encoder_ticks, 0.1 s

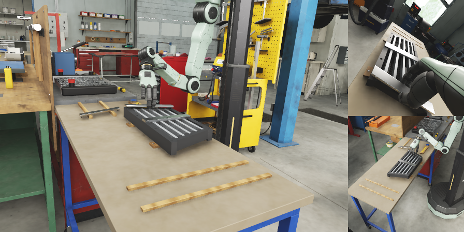R joints -37 6 120 34 -104 -48, 340 351 81, 0 1 -100, -18 98 1, 23, tips 19 32 149, 31 74 150, 8 75 150, -13 51 68. Torso joints 685. Base. Camera 206 1646 398, 1 -96 -28, -100 -3 5
1623,2116,3414,2436,868,1503,23,19,32,149,31,74,150,8,75,150,-13,51,68,685,0,0,2048

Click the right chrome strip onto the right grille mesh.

1622,2112,3410,2435,874,1498,9,21,48,145,30,65,148,8,68,147,-13,50,69,685,0,0,2048
